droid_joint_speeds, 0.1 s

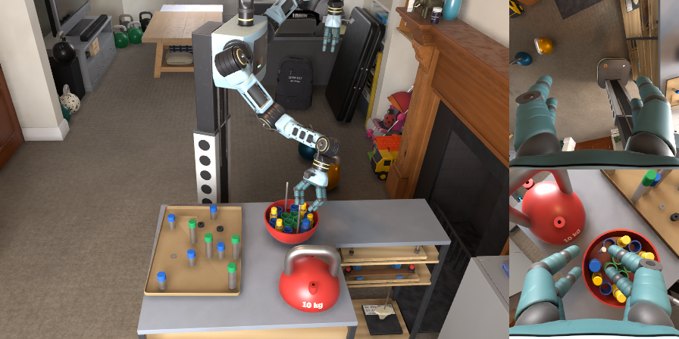R joints 30 -15 42 83 -58 -88 163, 435 -456 196, -18 -45 -87, -93 38 0, 38, tips 19 -27 131, 19 27 131, -19 26 131, -19 -27 132. L joints 150 67 -124 120 120 -99 138, 367 273 545, 0 0 -100, 0 -100 0, 112, tips 19 66 131, 19 -66 131, -19 -66 131, -19 66 131. Torso joints 812. Base. Camera 600 -1674 1158, -24 80 -56, 95 30 2

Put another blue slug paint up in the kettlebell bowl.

[-0.06, 0.26, -0.04, 0.47, 0.37, -0.09, -1.02, 0.67, 0.000, 0.000, 0.000, 0.000, 0.000, 0.000, 0.000, 0.000, 0.000, 0.000, 0.000, 0.000, 0.00, 0.00, 0.00, 0.00, 0.00, 0.00, 0.00, 0.00, 0.000, 0.000, 0.000, 0.000, 0.000, 0.000, 0.000, 0.000, 0.000, 0.000, 0.000, 0.000, 0.000, 0.000, 0.000, 0.00]
